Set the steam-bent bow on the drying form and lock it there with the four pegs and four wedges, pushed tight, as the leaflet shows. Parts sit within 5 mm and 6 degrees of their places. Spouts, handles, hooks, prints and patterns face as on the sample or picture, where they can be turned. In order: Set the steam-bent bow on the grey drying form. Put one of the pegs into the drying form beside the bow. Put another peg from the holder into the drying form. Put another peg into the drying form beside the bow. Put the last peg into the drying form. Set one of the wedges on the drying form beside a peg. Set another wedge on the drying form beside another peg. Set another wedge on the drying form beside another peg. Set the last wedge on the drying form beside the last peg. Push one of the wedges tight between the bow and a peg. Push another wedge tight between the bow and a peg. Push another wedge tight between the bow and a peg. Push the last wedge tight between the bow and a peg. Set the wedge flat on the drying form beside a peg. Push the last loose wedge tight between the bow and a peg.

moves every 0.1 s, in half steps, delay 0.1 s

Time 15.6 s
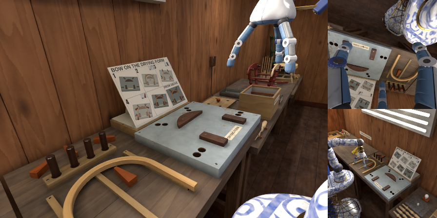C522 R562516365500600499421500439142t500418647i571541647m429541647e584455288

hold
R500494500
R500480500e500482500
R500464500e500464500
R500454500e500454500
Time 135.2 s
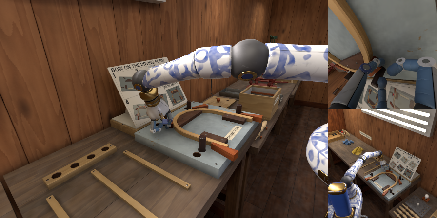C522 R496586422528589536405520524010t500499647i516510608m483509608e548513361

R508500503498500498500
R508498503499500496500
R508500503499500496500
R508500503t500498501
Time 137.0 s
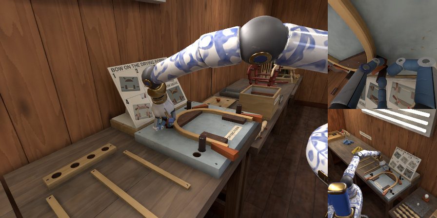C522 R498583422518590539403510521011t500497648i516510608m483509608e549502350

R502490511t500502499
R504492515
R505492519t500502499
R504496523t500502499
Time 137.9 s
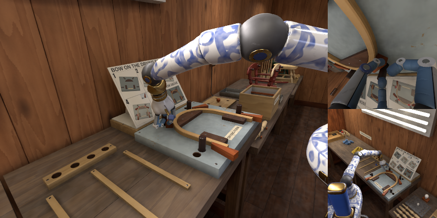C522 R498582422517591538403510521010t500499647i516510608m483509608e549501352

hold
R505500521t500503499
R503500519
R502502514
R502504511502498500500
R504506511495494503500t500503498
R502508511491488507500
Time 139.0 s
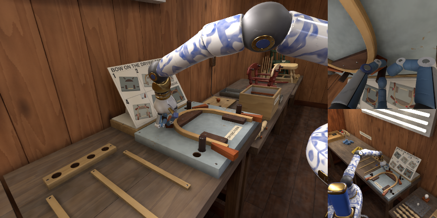C522 R499584423507595530401505509012t500503645i516510608m483509608e552494355

R503508509488486510500t500497502
R501506506488488508500t500496502
R501504506493492505500t500496503
Rt500495503
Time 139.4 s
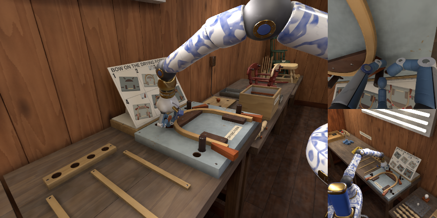C522 R499585423498598522400499499011t500503645i516510608m483509608e554490359

hold
Rt500495503
Rt500495503
R499504506
R498504510t500495503
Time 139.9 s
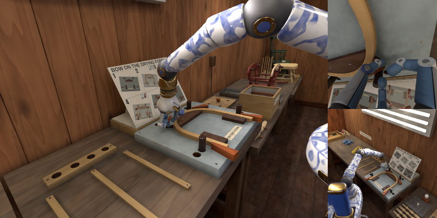C522 R498585423498598521400498498010t500501646i516510608m483509608e554490359

R496504511500498500500t500495502
R496506513t500495502
R493506515
R491506517
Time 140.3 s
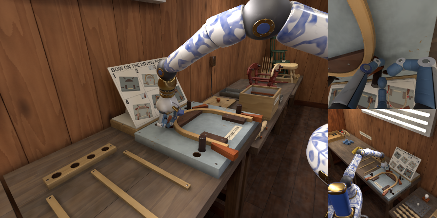C522 R497585423497598521400498497010t500499647i516510608m483509608e554491360

R491506519
R493504519
Rt500499501
R502504514t500498501
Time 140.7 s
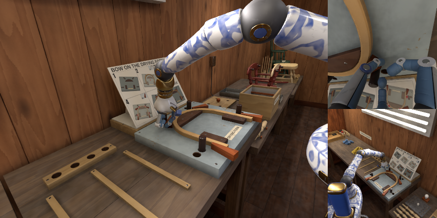C522 R496586424498598521400498498010t500499647i516510608m483509608e553493361

hold
hold
R499504516506500499500
R497504518511502498500t500498501
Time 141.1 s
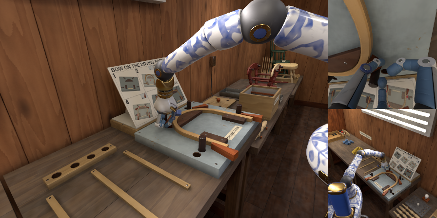C522 R496586424498598522400498498010t500499647i516510608m483509608e553493361

R495504519511502498500
R494502523509500497500t500499500
R496502526
R499502528t500501499
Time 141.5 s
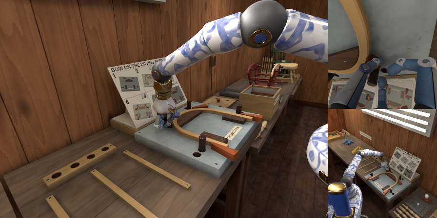C522 R495586424500596526400501499011t500497648i516510608m483509608e552495359

R499502528t500502499
R499502528
Rt500503500
hold
Rt500504499
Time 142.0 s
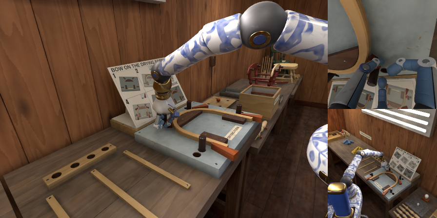C522 R495586424500597526400501499010t500498648i516510608m483509608e552495359

R500502524
R501502518
R502502514
R502502511t500502499
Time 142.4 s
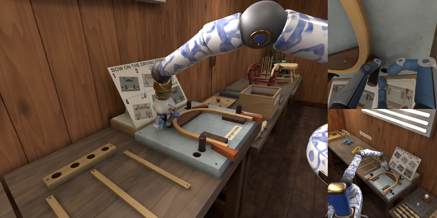C522 R495586424500596527400500499010t500500647i516510608m483509608e552495359

R503500507
R501500504t500501499
R499500504502500500500
hold
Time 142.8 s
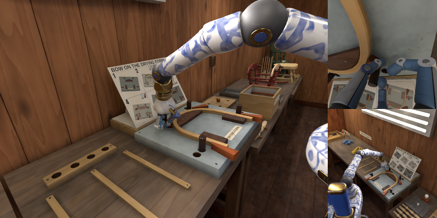C522 R495586424500596527400500499010t500502646i516510608m483509608e552494358

hold
R502500502t500499500
R500500498
hold
Rt500498501
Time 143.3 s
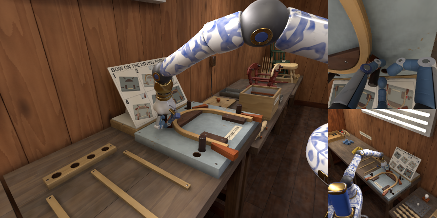C522 R495586423500596528400500499010t500502646i516510608m483509608e552494357

hold
Rt500498501
hold
R502500500
